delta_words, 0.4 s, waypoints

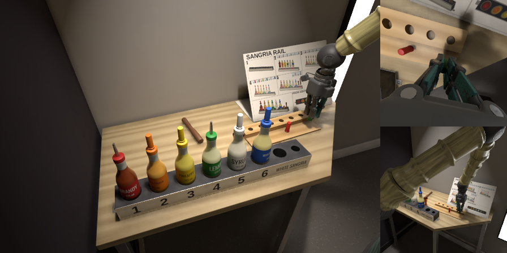R 464 542 753, -1 100 0, 96 1 27, 11. Camera 623, -4 61 79, 100 6 0

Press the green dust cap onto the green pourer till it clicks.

R left 54 up 75 near 33 tipaway 0 close 11
